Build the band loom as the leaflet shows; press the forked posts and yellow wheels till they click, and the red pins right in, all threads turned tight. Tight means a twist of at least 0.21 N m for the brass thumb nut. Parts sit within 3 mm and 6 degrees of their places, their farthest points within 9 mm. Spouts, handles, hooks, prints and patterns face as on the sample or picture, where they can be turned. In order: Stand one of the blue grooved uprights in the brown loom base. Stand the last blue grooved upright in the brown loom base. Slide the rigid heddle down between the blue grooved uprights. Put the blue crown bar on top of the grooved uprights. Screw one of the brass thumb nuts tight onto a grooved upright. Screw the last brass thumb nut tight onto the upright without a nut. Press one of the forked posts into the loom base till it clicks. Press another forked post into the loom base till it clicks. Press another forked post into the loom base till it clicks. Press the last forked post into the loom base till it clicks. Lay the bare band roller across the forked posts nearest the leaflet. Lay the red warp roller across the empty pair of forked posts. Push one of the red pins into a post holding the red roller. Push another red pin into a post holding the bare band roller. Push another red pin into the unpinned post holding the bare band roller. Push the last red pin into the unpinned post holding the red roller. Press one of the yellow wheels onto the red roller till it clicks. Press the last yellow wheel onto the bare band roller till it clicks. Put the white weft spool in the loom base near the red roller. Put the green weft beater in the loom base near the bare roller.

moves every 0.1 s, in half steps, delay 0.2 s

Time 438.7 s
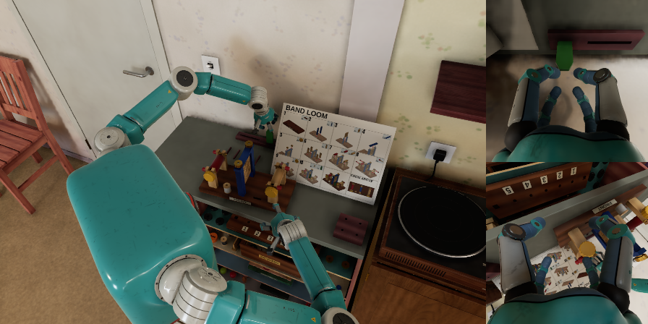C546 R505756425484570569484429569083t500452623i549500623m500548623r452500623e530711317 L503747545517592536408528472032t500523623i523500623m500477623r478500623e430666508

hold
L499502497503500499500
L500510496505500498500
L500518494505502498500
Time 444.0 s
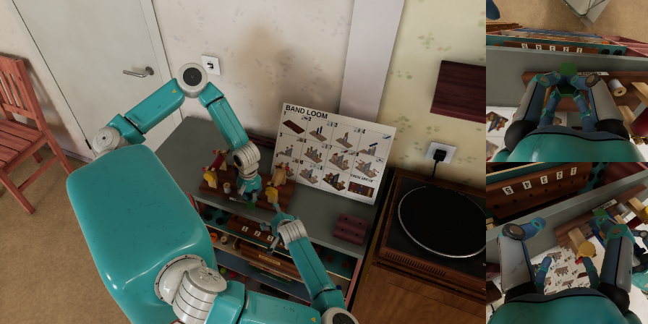C546 R505756425484570569484429569083t500452623i549500623m500548623r452500623e530711317 L484751451501600500408501460005t500509622i510500622m500490622r490500621e444653491

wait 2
L506498513e497496503
L512498529
L518498542501500496500
L519498549
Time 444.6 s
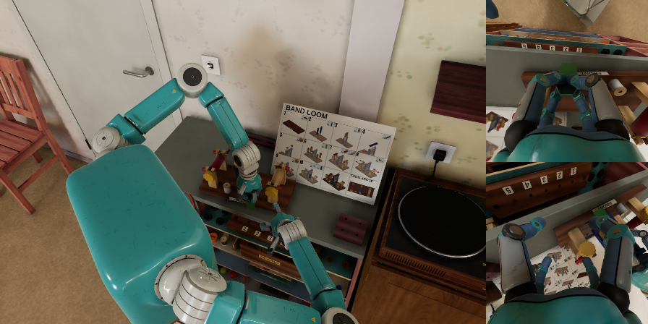C546 R505756425484570569484429568083t500452623i549500623m500548623r452500623e530711317 L484752452501600500408501460005t500509622i510500622m500490622r490500621e444652491

L518496546501500496500
L514498536
L507498520503500499500
hold
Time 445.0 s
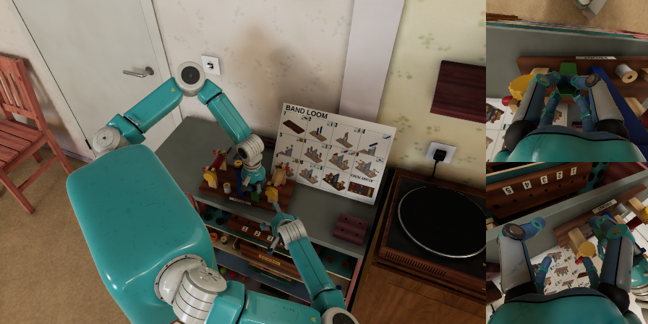C546 R505756425484570569484429569083t500452623i549500623m500548623r452500623e530711317 L488752462503600501408503460005t500509622i510500622m500490622r490500621e441654495

hold
hold
L501500498
L501502498
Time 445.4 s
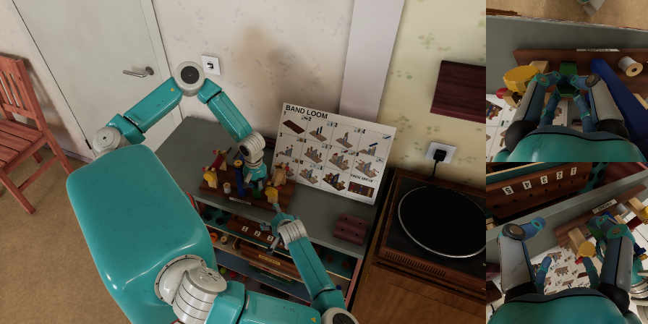C546 R505756425484570569484429568083t500452623i549500623m500548623r452500623e530711317 L489752464503600502408504460005t500509622i510500622m500490622r490500621e440654496

L498504499
L498506499
L498506499
L500506500
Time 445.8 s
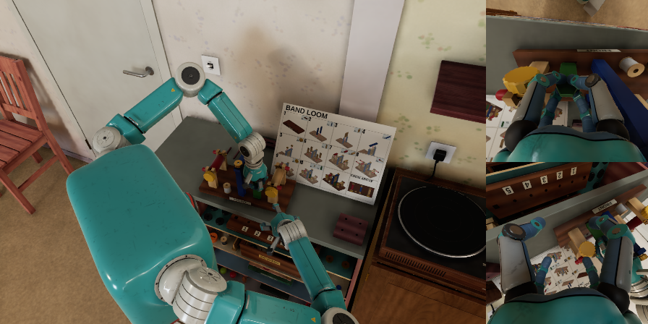C546 R505756425484570569484429568083t500452623i549500623m500548623r452500623e530711317 L489753464503600502408504460005t500509622i510500622m500490622r490500621e441655495

L498504499
L498502499
hold
hold
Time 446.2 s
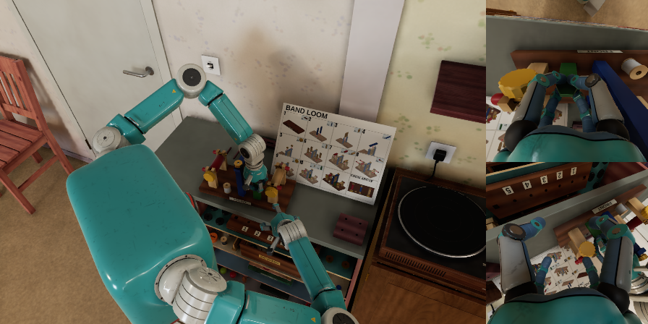C546 R505756425484570569484429568083t500452623i549500623m500548623r452500623e530711317 L489755464503600502408504460005t500509622i510500622m500490622r490500621e441656495

Li476501483r521501486
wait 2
L498502499500502500500
L498506499
L498508499
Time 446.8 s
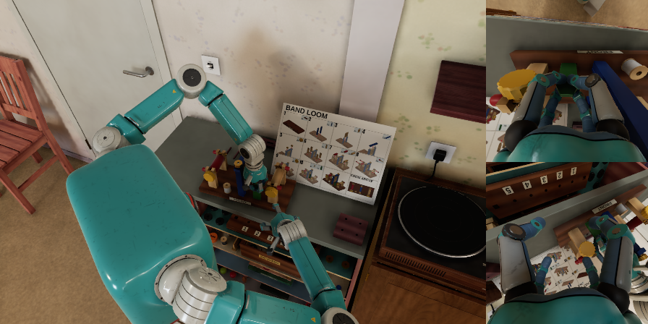C546 R505756425484570569484429568083t500452623i549500623m500548623r452500623e530711317 L489755464503600502408503460005t500509622i510500622m500490622r490500621e441656495

L501510498
L501510498
L498506499
hold
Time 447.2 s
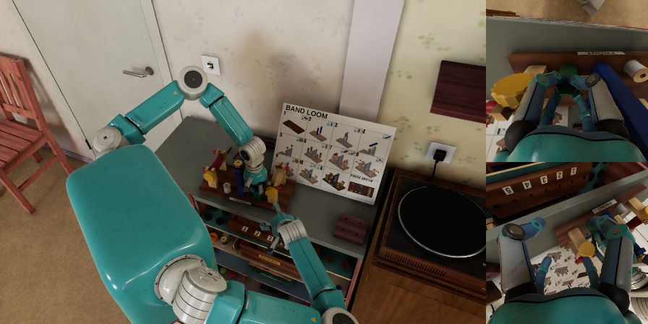C546 R505756425484570569484429568083t500452623i549500623m500548623r452500623e530711317 L489758464503600502408503461005t500509622i510500622m500490622r490500621e442658495

hold
L500500500
hold
Lt500487492i482501488m500521486r516501490
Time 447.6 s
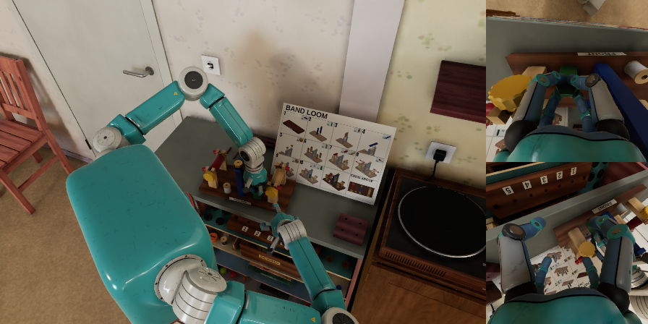C546 R505756425484570569484429568083t500452623i549500623m500548623r452500623e530711317 L489758464503600502408503461005t500509622i510500622m500490622r490500621e442659495

L499498497t500495497i493500496m500508496r506500497
Lt500501500i501500500m500499500r499500500
L500498500t500502500i502500500m500498500r498500500
Lt500503500i503500500m500497500r497500500
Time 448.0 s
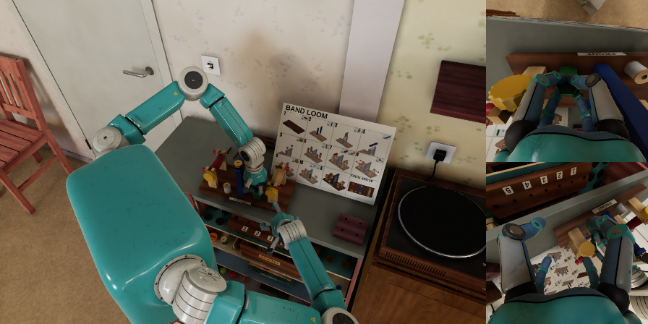C546 R505756425484570569484429568083t500452623i549500623m500548623r452500623e530711317 L489758464503600502408503461007t500510622i510500622m500490623r489500621e442659495

Lt500504500i504500500m500496500r496500500
Lt500508500i509500500m500491500r491500501
Lt500509500i508500501m500491500r491500501
L499496497t500506501m500494500r495500501
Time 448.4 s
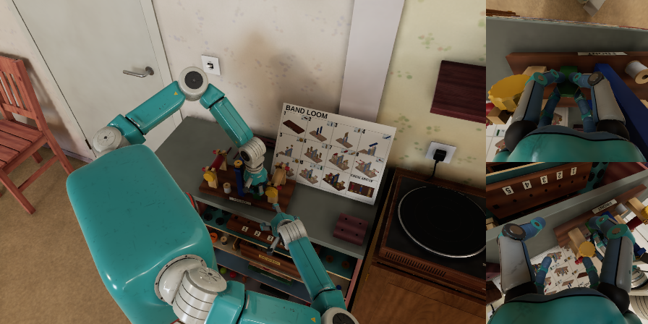C546 R505756425484570569484429568083t500452623i549500623m500548623r452500623e530711317 L489758464503600502408503461015t500514622i514500622m500486623r485500621e442659495

Lt500502501
hold
hold
hold
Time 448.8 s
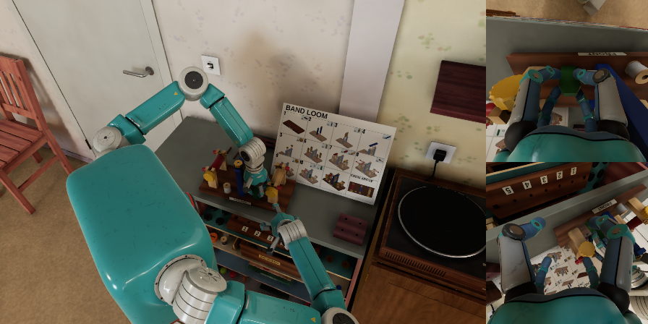C546 R505756425484570569484429568083t500452623i549500623m500548623r452500623e530711317 L489758464503600502408503461029t500521623i521500623m500479623r479500623e442659495

L498484499
L496470499
L495462491
L490462483r500500501e493470495
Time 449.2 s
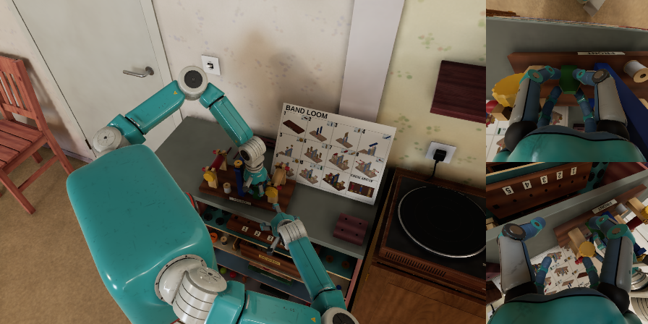C546 R505756425484570569484429569083t500452623i549500623m500548623r452500623e530711317 L489756464503600502408503461028t500520623i521500623m500479623r479500623e442658495

L485464473e499468487
L483472463
L483482461
L485490466
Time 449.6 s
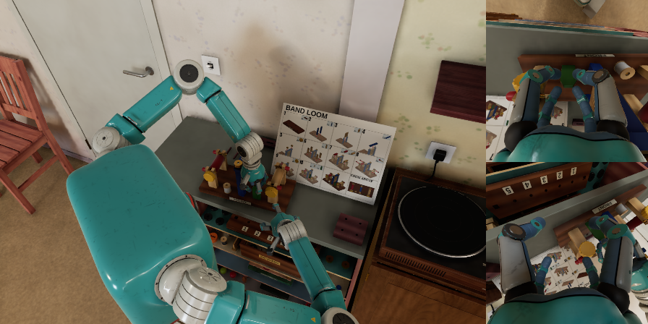C546 R505756425484570569484429568083t500452623i549500623m500548623r452500623e530711317 L487749460503600502408504461028t500520623i521500623m500479623r479500623e441652494

L489494478
hold
L499498497
hold
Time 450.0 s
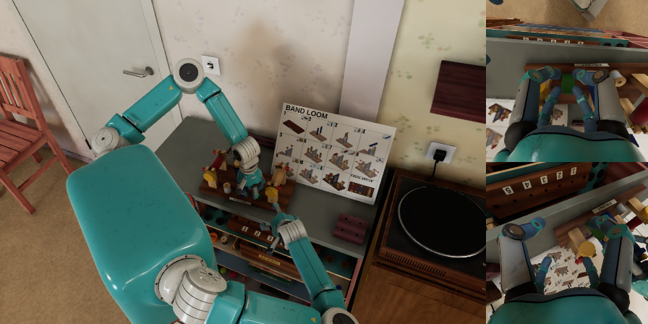C546 R505756425484570569484429568083t500452623i549500623m500548623r452500623e530711317 L485747454503600502408504461028t500521623i521500623m500479623r479500624e442649491

hold
hold
hold
R510498480 L504470500t500509500i508500501m500492501r492500500
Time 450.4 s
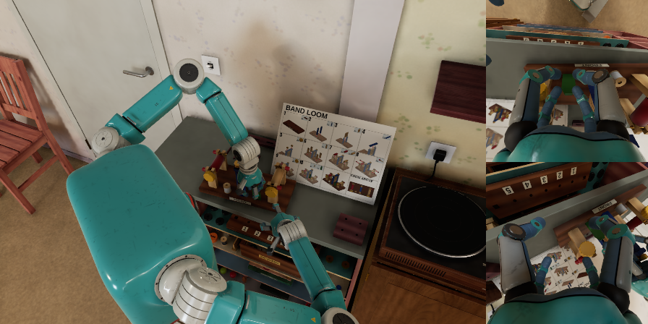C546 R505756425484570569484429568083t500452623i549500623m500548623r452500623e530711317 L485747454503600502408503461028t500521623i521500623m500479623r479500624e442649491

R524498460 L508440501t500517500i517500501m500484501r483500500
R533496444 L511412500t500520500i520500500m500481500r480500500
R537496439 L511394500e470448499
R535498445 L506380500e465442497
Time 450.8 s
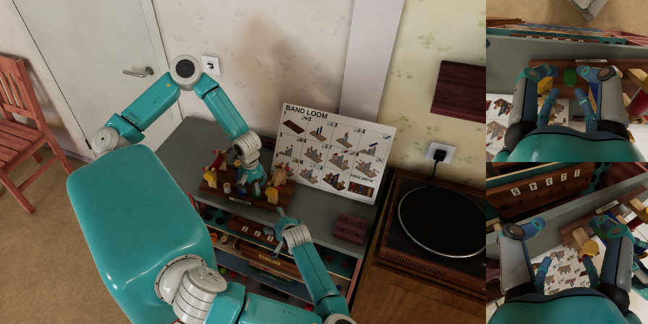C546 R509756419484570569484429568083t500452623i549500623m500548623r452500623e530708313 L486739454503600502408503461049t500532624i530500624m500470624r470500624e440646492

R527498455 L501374498m500496500e460442497
R515498474 L494376500
L487386499
L486408499
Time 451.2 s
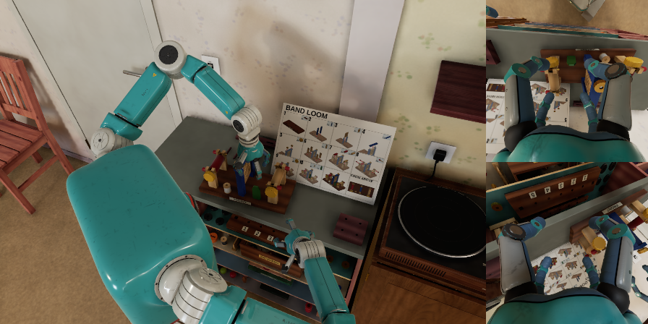C546 R516756408484570569484429568083t500452623i549500623m500548623r452500623e529701301 L487713454503600502408504461070t500542623i541500623m500459623r459500624e432634492

R500496500 L488430497
L493460497
hold
R498498499
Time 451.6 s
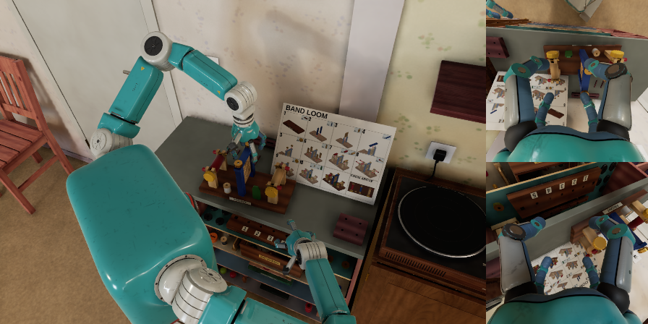C546 R516756408484570569484429568083t500452623i549500623m500548623r452500623e529700301 L485696454503600502408503461070t500542623i542500623m500459623r458500624e425626492

hold
hold
hold
hold
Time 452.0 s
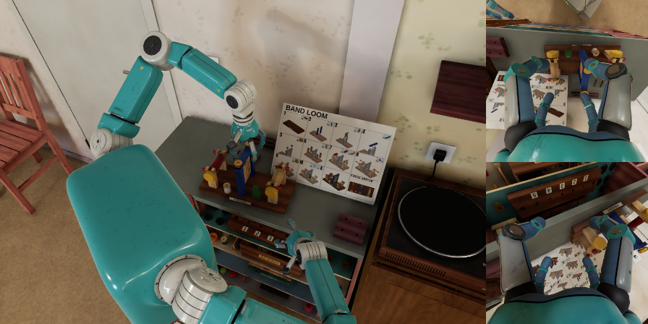C546 R516756408484570569484429568083t500452623i549500623m500548623r452500623e529700300 L485695454503600502408503461070t500542623i542500623m500459623r458500624e424626492

hold
hold
hold
hold
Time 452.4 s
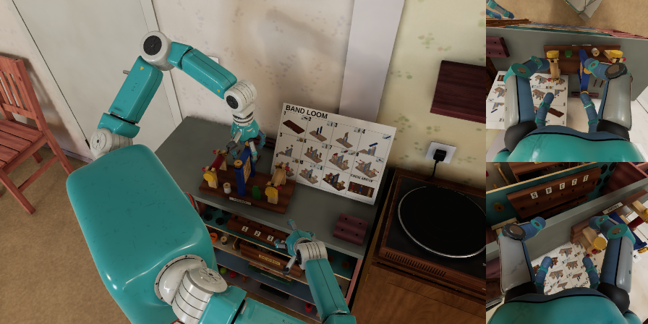C546 R516756408484570569484429568083t500452623i549500623m500548623r452500623e529700300 L485695454503600502408503461070t500542623i542500623m500459623r458500624e425626492

done
